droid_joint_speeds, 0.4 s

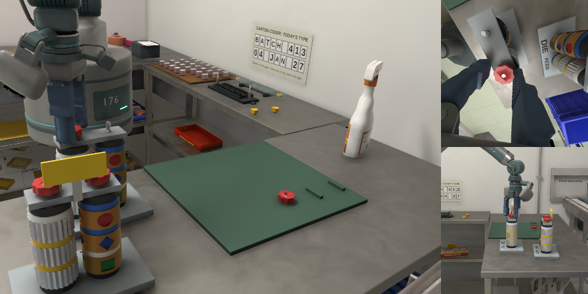R joints 42 46 80 0 54 107, 514 -433 192, -1 0 -100, 52 -85 0, 45. Torso joints 249. Camera 1083 -844 477, -48 78 -41, 83 55 7

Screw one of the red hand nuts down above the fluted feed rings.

[-0.07, -0.02, 0.03, 0.00, -0.01, -2.10, 0.50, 0.000]
